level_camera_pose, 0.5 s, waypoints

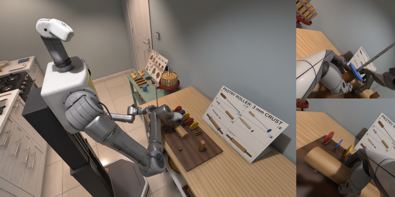R 123 859 725, 0 100 0, 91 0 42, 48, tips 13 17 134, 25 81 135, 6 81 135, -11 44 64. L -7 825 816, 68 0 -73, -73 2 -68, 35, tips 14 -25 134, 25 -76 135, 7 -76 136, -11 -77 132. Base. Camera 1752, -6 63 78, 99 10 0
R531715431500600500591500542048t500500500i500500500m500500500r500500500 L498706454568500427427502432035t500500500i500500500m500500500r500500500 B500500500

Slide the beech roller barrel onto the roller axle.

R532706429499600501591501542033t503536491i498482496m500483495r500501497 L498706454568500427427502432034
